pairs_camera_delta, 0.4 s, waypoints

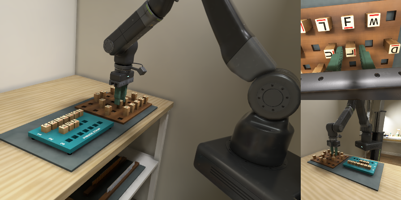R -124 1 987, -13 93 34, -41 26 -87, 33. Base. Camera 403, 13 -93 -34

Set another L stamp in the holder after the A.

position x=+0 y=+3 z=+1 rotation rx=-0.1 ry=+0.0 rz=-0.1 grip=-33 | base forward=+0 left=+0 turn_left=+0.0
